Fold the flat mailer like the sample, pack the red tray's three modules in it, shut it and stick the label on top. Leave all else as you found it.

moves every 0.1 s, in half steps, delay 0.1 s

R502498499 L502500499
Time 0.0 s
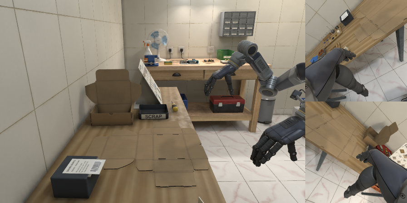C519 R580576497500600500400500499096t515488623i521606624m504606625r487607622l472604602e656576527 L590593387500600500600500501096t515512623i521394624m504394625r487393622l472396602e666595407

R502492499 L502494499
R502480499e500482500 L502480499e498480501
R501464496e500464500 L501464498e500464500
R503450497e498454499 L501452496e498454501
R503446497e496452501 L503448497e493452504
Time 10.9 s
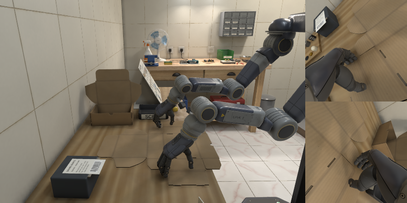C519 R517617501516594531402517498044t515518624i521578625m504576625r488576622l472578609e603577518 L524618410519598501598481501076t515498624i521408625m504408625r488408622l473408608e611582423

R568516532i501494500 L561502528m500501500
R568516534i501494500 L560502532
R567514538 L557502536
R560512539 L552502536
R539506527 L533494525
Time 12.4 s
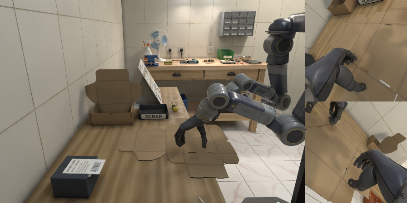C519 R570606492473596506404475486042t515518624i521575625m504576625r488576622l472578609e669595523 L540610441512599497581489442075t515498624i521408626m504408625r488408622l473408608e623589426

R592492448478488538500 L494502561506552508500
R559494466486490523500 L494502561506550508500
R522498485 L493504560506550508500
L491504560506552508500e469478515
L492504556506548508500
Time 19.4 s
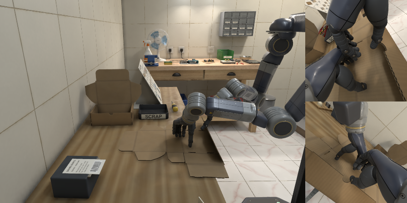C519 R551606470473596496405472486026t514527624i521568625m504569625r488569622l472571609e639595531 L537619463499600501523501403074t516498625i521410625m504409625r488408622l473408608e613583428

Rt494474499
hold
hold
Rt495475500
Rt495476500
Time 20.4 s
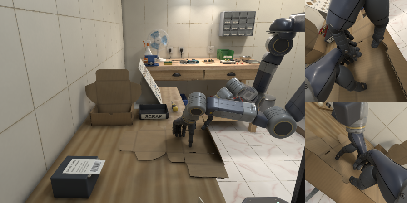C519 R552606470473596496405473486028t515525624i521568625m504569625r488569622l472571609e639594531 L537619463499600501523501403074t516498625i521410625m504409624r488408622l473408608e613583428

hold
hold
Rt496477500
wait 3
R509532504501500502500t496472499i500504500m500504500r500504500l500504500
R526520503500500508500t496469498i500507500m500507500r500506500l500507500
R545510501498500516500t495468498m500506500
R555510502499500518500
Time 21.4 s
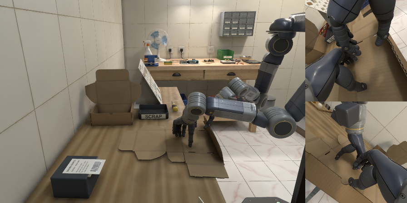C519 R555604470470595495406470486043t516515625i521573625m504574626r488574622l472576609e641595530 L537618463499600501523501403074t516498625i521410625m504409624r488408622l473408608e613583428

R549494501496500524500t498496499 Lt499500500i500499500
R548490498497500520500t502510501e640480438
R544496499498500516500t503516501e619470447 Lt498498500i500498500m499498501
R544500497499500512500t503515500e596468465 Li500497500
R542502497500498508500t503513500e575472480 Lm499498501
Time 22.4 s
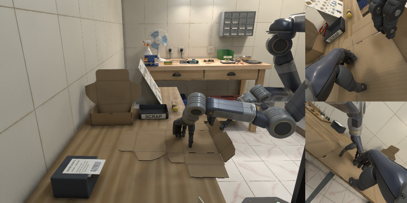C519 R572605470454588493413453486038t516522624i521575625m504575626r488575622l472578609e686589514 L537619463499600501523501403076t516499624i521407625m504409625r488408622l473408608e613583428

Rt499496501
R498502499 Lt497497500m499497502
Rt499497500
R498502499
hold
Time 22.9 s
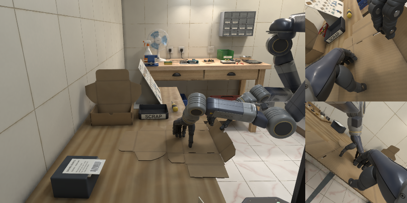C519 R572605470454588493413453487041t515519625i521575625m504575626r488575622l472578609e685590514 L537619463499600501523501403076t516499624i521408625m504409625r488408622l473408608e614583428

hold
R530492512 Lt497497500m499496501
R555490521
R540522504t500498500 L505522497
R507554483t500499500 Lt496496500
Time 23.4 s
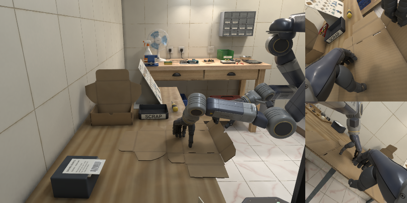C519 R579604472454588493413453487043t515518624i521575625m504575626r488575622l472578609e693585514 L537619463499600501523501403075t515498624i521408625m504408625r488408622l473408608e614583428

R492544483t500501500 Lt497497501
R491516494
R484500500
R470496503
R467486502
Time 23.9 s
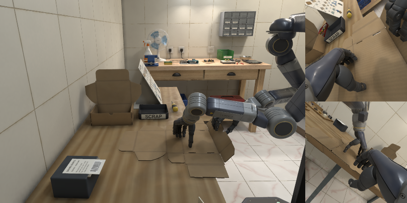C519 R577610470454588493413453487042t515518624i521575625m504575626r488575622l472578609e694585512 L537619463499600501524501403075t515498625i521408625m503408625r488408622l473408608e614583428

R467476500
R467474502
R465478501i500498500m500498500r500498500l500498500 Lt497497500m500496501
R461486500499500496500t501508499i500497500m500498499r500495500l500494500
R458494501501500490500t501518497i500492499m500495499r500495500
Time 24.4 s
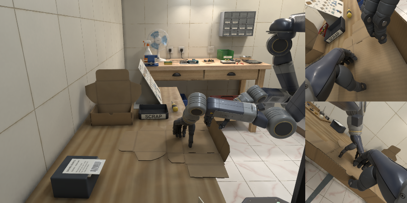C519 R568605470454589493412454487042t515517625i521574625m504575626r488574622l472577609e681591515 L537619463499600501524501403075t515498625i521408625m504408625r488408622l473408608e614583428

R456502501502500486500t503530492i500487497m500493498
R456508501502500484500t503531490i499487497m500493498
R458516503502500484500t501516495i500494499m500497499
R460522502502500486500t498484505i500506503m500501502r500499500 Lm501496502
R465526501502500486500t497473508m500502502
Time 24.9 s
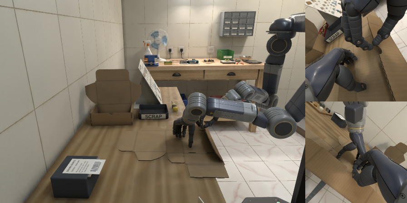C519 R557607471466594495407466486001t518547617i521561623m504567623r488570622l472572609e654597526 L537619463499600501524501403075t515498625i521408625m504408625r488408622l473408608e614583428

R473526501503502488500t496468509
R487524501503502490500t495467506i500502500 Lt497497499m500496501
R498522499502500494500t495466505
Rt494465504
Rt494463503
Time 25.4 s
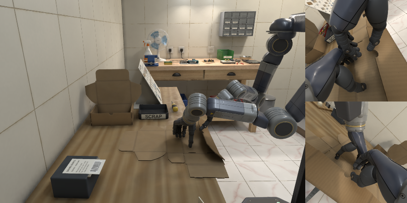C519 R552608470471596496405471486016t518537622i521568625m504569625r488569622l472572609e640595532 L537619463498600501524502403075t515498624i521408625m504408625r488408622l473408608e614583428

Rt493461502 Lt496498500
R508526502t493460502 Lm499497501
Rt492459502 Lt496498501
Rt492458501
Rt491457501 Lm499497501
hold
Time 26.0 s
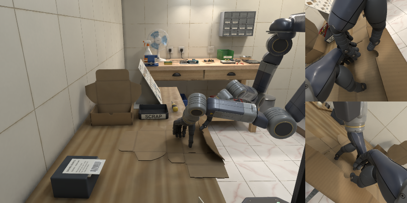C519 R551607470471596495405470486019t518535622i521568625m504569625r488569622l472572609e639595532 L537619463499600501524501403075t515498624i521408625m504408625r488408622l473408608e614583428

Rt490457501 Lt496498500m499497501
Rt490458501
Rm500501500
hold
Rt489459500 Lt495499500
Rm500502501
hold
Lm499498501
Rt489459500
Rt488460500m500501500
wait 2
Rt488461501
Rt488462501 Lt495499499
Lm499498500
Rt488463501m501500499
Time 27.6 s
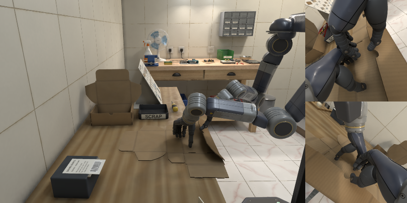C519 R551607470471595495405470487020t517534621i521568625m504570626r488569622l472572609e639595532 L537619463499600501524501403075t515498624i521408625m504408625r488408622l473408608e614583428

L502522499t495499500
Rt489464501 Lm499498501
Rt489464502
Rt489465502
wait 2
Rt488465502m500500501 Lm499498502
Rt488464502
hold
Rt488463502
hold
Rt488462502m500499500
Rt488462501
Rt488461501 Lm500498501
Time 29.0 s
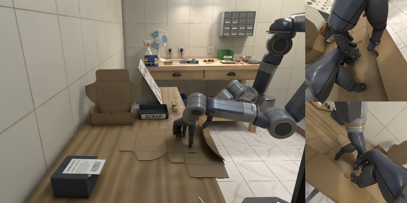C519 R551607470471595495405470487019t517535622i521568625m504568626r488569622l472572609e640595532 L537619463499600501523501403075t515498624i521408625m504408625r488408622l473408608e614583428

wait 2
Rt488461501
Rm500501499
Rt488460501
Rt489461501 Lt495499501
hold
Lm499498501
Rt489462502m500502501 Lt494500500
Rt489463502
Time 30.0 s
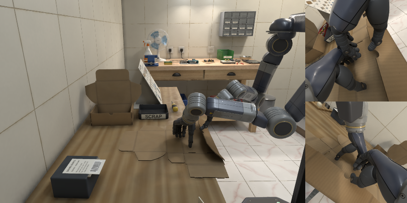C519 R551607470471595495405470487020t517534621i521568625m504569625r488569622l472572609e639595532 L537619463500600501524501403075t515498625i521408625m504408625r488408622l473408608e613583428

Lt494500499
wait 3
Rt488463502 Lm499498501
hold
Lt494499499
Rt488458500i500505500m500505500r500504500l500504500
R524516504502500501500t489455499i500507500m500508500r500506500l500506500
R544504505502498509500m500509500
R559500503501498513500t490457500m500505500
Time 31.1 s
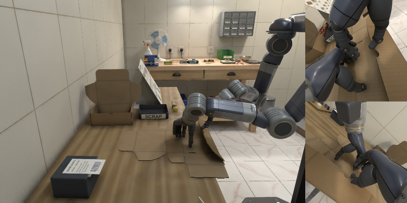C519 R553607470469595495406469487039t512520624i521574625m504575625r488574622l472576609e641595531 L537619463500600501524501403076t515499624i521408625m504409625r488408622l473408608e614583428

R554482498497500520500t500492499m500499500e654496418 Lm498497501
R549486496497500518500t506517503 Lm499496501
R544494497498500516500t508524503 Lt497498500
R542502499499500510500t506520501
R542502499500500506500t504511500 Lt499499500
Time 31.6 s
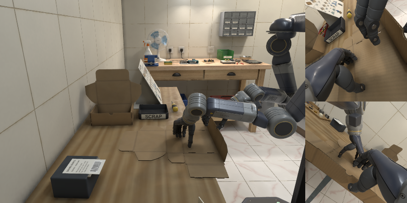C519 R567605470456589493411455487050t513511625i521575625m504575625r488575622l472578609e677593514 L537619463499600501523501403075t512498624i521408625m503408625r488408622l473408608e614583428

R527502499499500504500 Lt500499501
Rt501502500 Lt501499501m500496502
hold
Lt502499501
R499500502 L503520497t502499500
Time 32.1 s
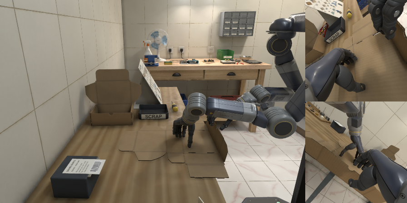C519 R572605470453588493413453487042t515518625i521575625m504575625r488575622l472578609e687588511 L537619463499600501523501403075t512498624i521408625m504409625r488408622l473408608e614583428

R505476512501502498500 L505486497t502499500
R513446528501506496500 L505442497t503499500
R527452555501510490500 L509414496498490499500t502501500m500500499
R542482577500514485500 L523418492498478499500t501501500m500503499
R547502589500518484500 L536444489499470498500m500503499
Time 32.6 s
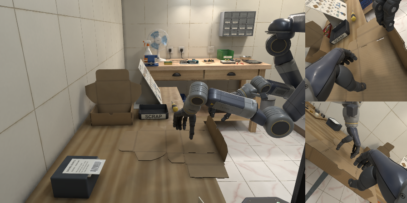C519 R574597477457590495410457491042t515518624i521575625m504575625r488575622l472578609e689587511 L537609462500600500526500403076t515497625i521408625m504405627r488408622l473408608e613582428

R546508591502518484500 L537466487499466498500
R543508590502518484500 L535480484498464499500
R541508589502518484500 L535482484498462499500
R529504561501512490500 L537490487499464498500
L537504487499466498500
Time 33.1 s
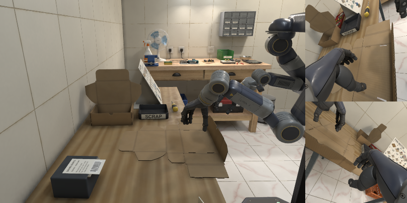C519 R588599503472596502404471507042t515518624i521575625m504575625r488575622l472578609e702578509 L548598458501600499558498419075t515498625i521408625m504408626r488408622l473408608e622588428

R503502503 L529542491498476499500
L520582495
L519590499
L525576500
L523560500
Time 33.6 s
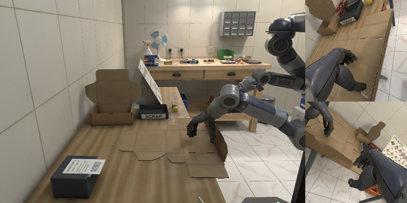C519 R588599504472596502404472508042t515518624i521575625m504575625r488575622l472578609e703577509 L554612456502600498569497427075t515498625i521408625m504408626r488408622l473408608e636594425

L516550500
L511534499
hold
Lm501500501
R496500499501500498500
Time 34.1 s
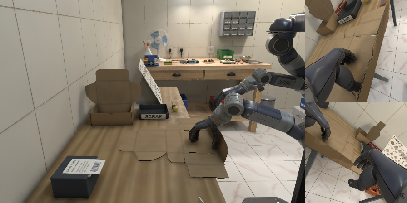C519 R589599504472596502404472508042t515518624i521575625m504575625r488575622l472578609e703577509 L556619457498600500569501428074t515498624i521408625m503408624r488408622l473408608e643595422

R498500499
Lm502499502
Lt501501500
hold
hold
R498500501
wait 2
R494532500499500502500 Lm502498502
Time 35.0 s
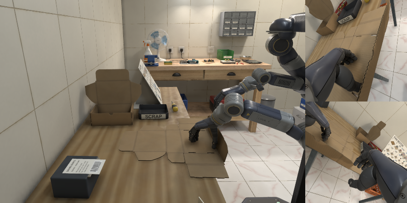C519 R589599504473596502404473508042t515518624i521575625m504575625r488575622l472578609e702578509 L556619457498600500569501428074t515498624i521408625m504409625r488408622l473408608e643595422

R487566501499500504500 Lt500501500
R485580502501500504500 Lm502498503
R481576501
R461554500499500502500 Lt500502500
R438528500
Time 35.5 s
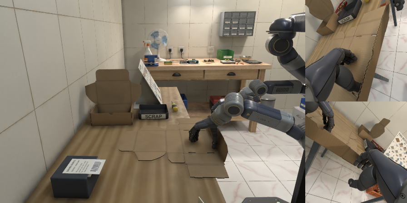C519 R586614504470595503405470507042t515518624i521575625m504575625r488575622l472578609e703577509 L556619457498600500569501428075t515498624i521408625m504409625r488408622l473408608e643595422

R438504498499500496500
R452490494501500490500 Lm502497502
R460482485499500487500
R464478478498500485500
R468478471500500485500 Lm502496502
